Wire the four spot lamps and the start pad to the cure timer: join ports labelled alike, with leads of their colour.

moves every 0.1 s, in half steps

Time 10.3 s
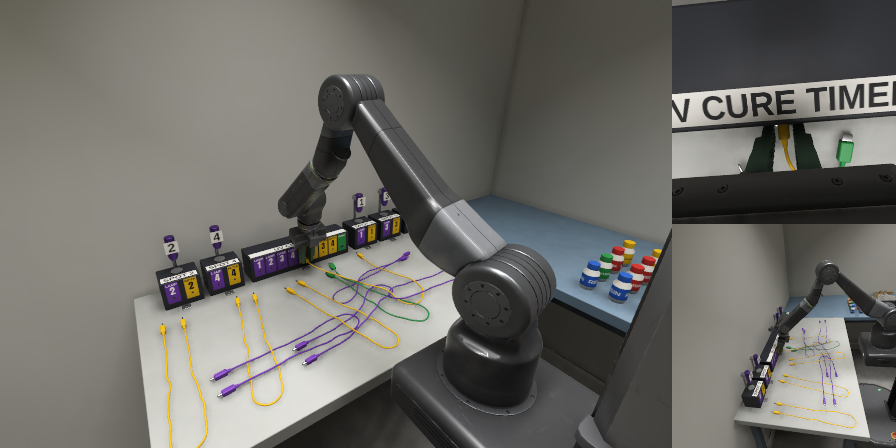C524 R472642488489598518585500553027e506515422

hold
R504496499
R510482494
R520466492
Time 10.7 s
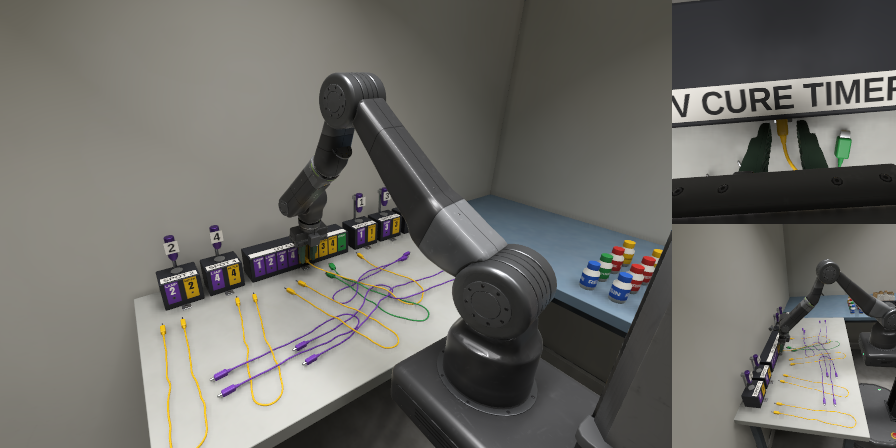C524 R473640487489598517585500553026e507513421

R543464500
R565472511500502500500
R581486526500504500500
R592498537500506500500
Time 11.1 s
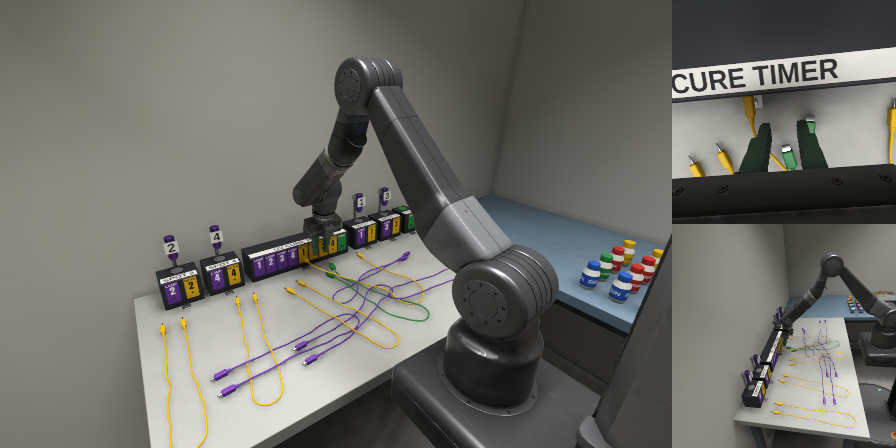C524 R486634490489598518586500552026e515508422

R599504542499506498500
R599504544499506498500
R594506547500506500500
R585506546500506500500
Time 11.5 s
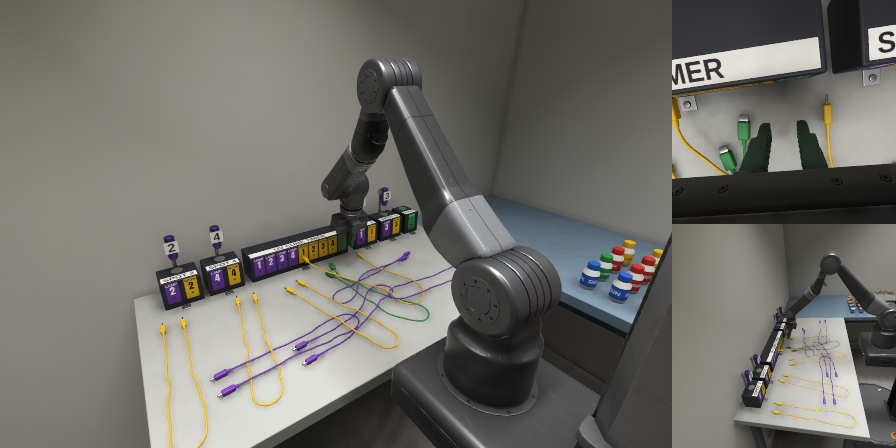C524 R507636500490598518588500548026e526508429

R566504536
R544504523
R522502511
R505498502
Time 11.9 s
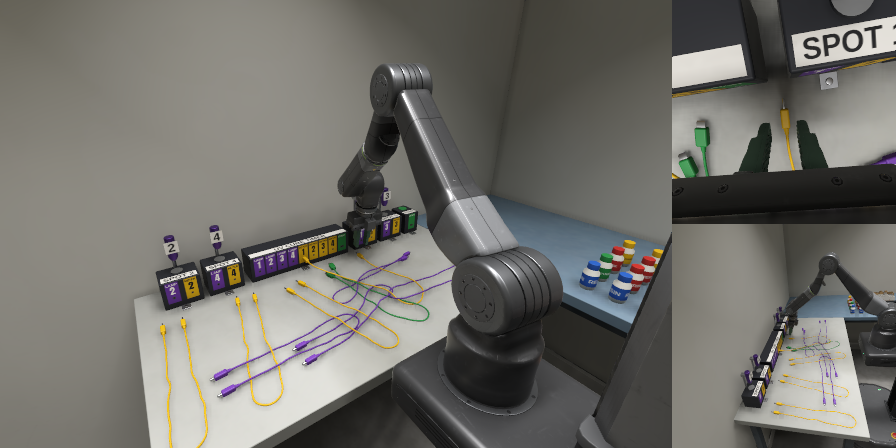C524 R518637506491598517589500546026e531510434

hold
hold
hold
hold
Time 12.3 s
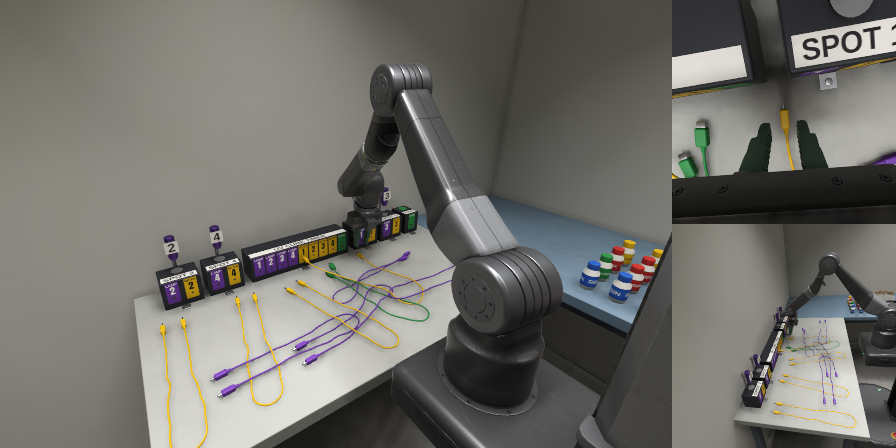C524 R518637506491598518589500546026e531510434

R501520497500498500500
R502542499
R502546499500498500500
R502536499
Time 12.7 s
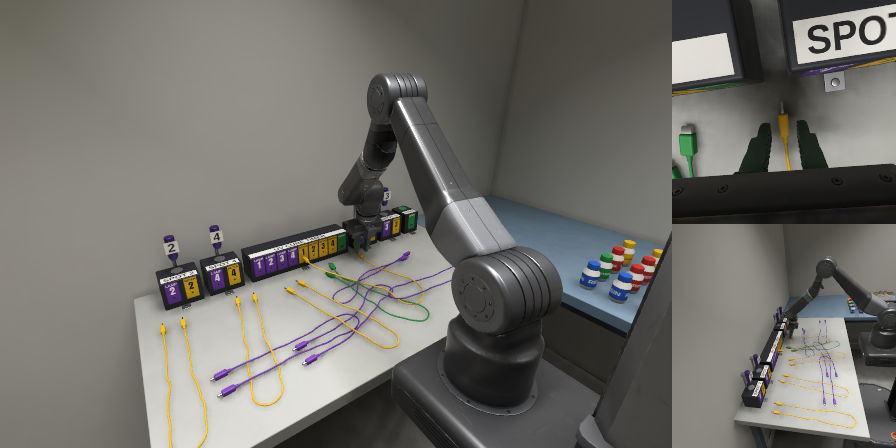C524 R518645506491598517588500548026e530514437

R501528497
R501520497
R501510497
hold
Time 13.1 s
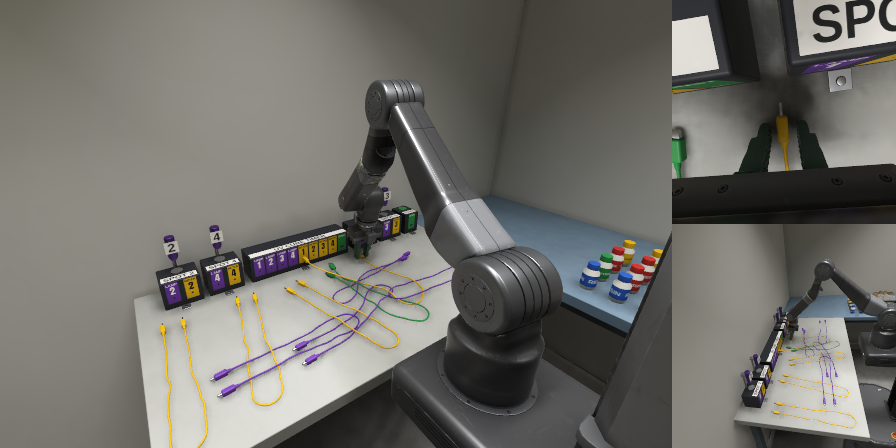C524 R518649506490598517588500548026e529518439

hold
R499498498500498500473
hold
hold
hold
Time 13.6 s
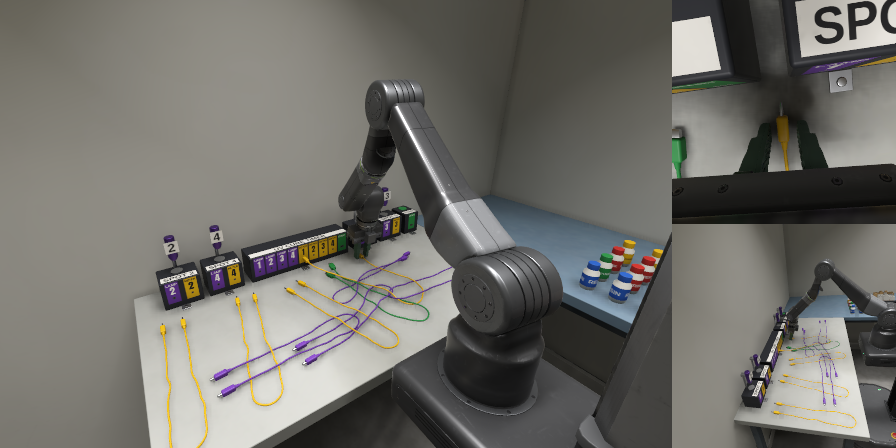C524 R518649506490598517588500548026e529518439

hold
hold
hold
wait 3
R507476501
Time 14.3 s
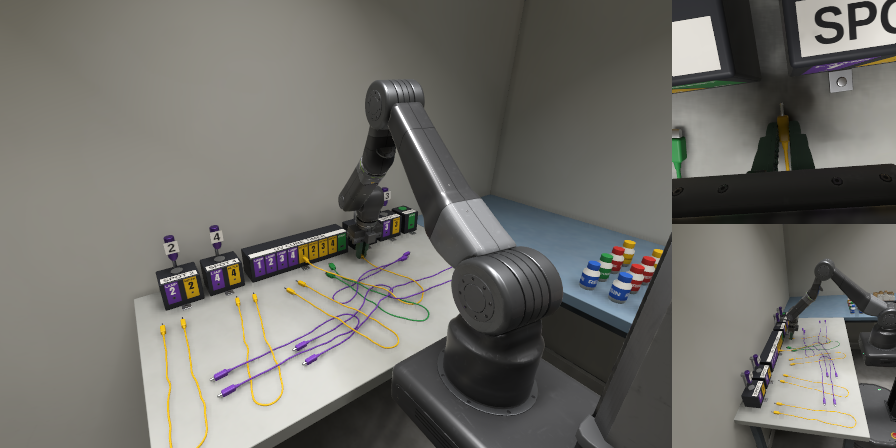C524 R518649506490598517587500548010e529518439

R513454506
R526440511500498500500
R539440517500496500500
R556456521500496500500
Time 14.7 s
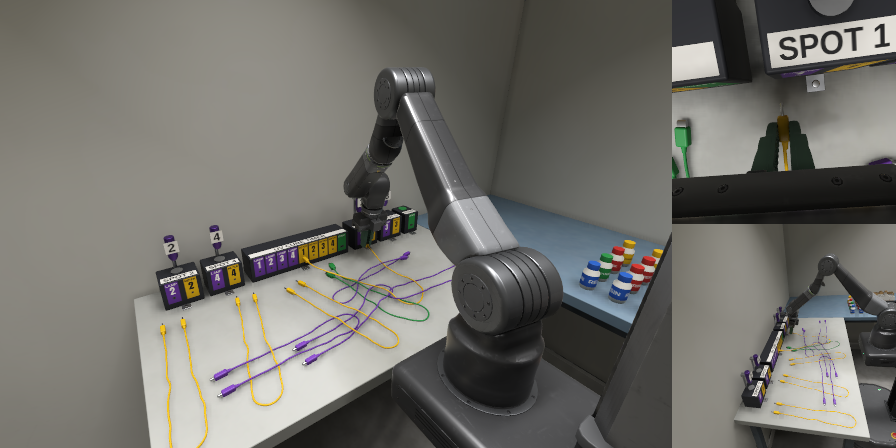C524 R523637509490598517587500550010e535511436

R563478524500496500500
R558504531500496500500
R544522534500496500500
R521532530
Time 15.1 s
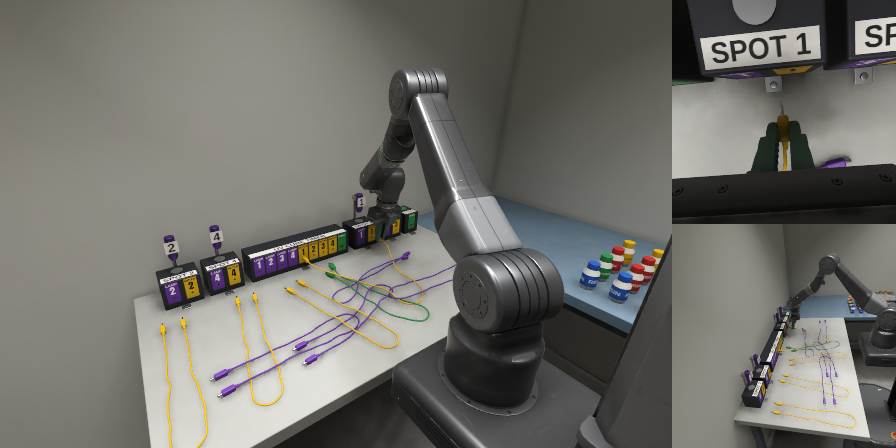C524 R536637516489598516585501553010e542514440

R503530525
R496518512
hold
R499496498
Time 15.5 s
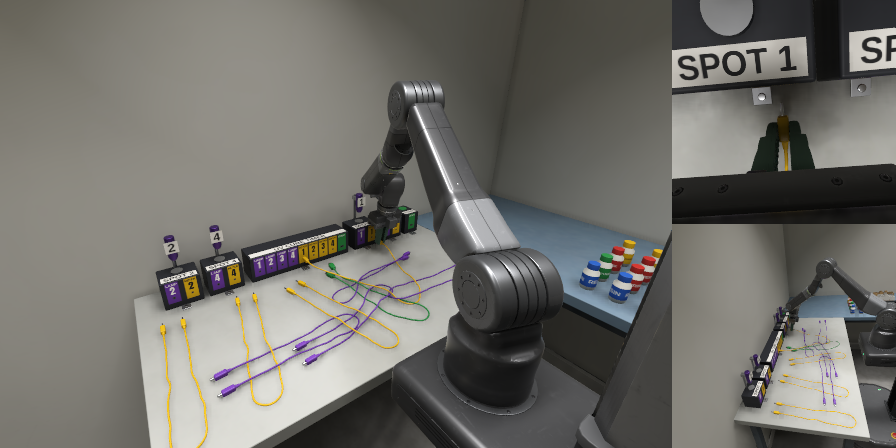C524 R536642519489598516585500553010e542518444

hold
hold
hold
hold
R499498496
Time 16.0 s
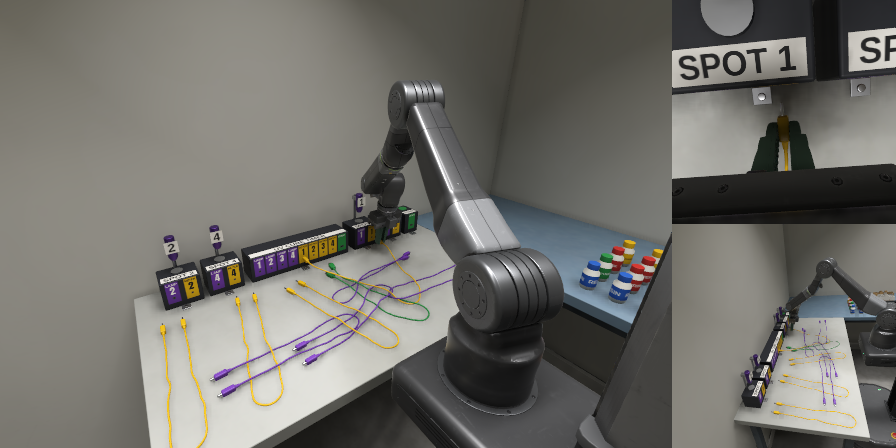C524 R536642519489598517585500553010e542518444

hold
hold
hold
R493498509
R488498518
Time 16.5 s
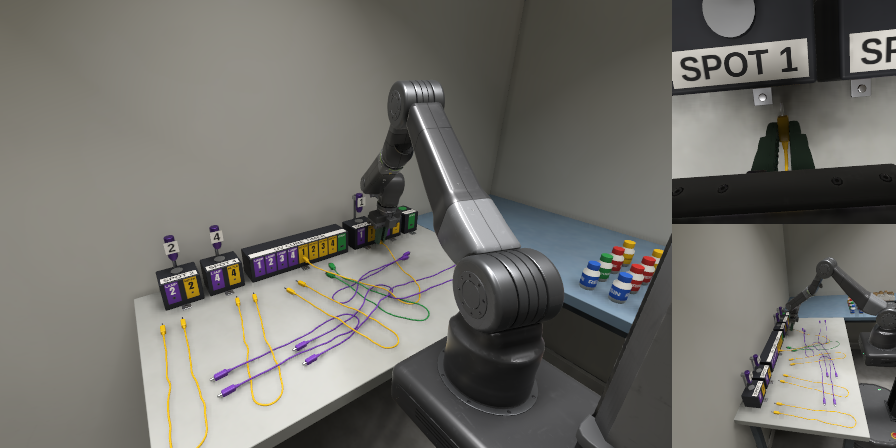C524 R536642519489598517585500553010e541519444

R486498519
R486498519
R488498520
R486498519
